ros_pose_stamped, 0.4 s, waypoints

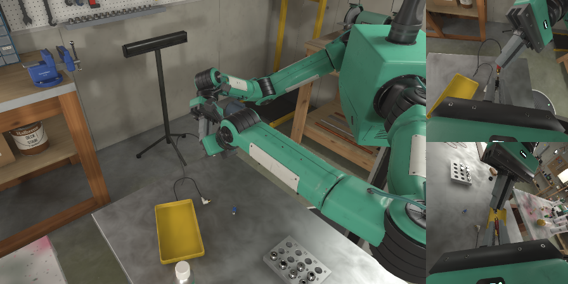R 600 201 206, -5 85 -52, 60 44 67, 9. L 572 253 210, 38 -52 -76, -80 -60 1, 9. Camera 488 916 750, 10 -79 -61, -99 -11 -1
right_pose: {position: {x: 0.6001, y: 0.2015, z: 0.2061}, orientation: {x: -0.266, y: -0.830, z: -0.459, w: 0.176}}
right_gripper: {position: 0.0094}
left_pose: {position: {x: 0.5718, y: 0.2527, z: 0.2096}, orientation: {x: 0.840, y: -0.419, z: 0.306, w: 0.156}}
left_gripper: {position: 0.0093}

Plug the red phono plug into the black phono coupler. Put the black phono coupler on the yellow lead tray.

right_pose: {position: {x: 0.5933, y: 0.2107, z: 0.2057}, orientation: {x: -0.266, y: -0.830, z: -0.458, w: 0.176}}
right_gripper: {position: 0.0001}
left_pose: {position: {x: 0.5720, y: 0.2526, z: 0.2095}, orientation: {x: 0.840, y: -0.419, z: 0.306, w: 0.156}}
left_gripper: {position: 0.0003}
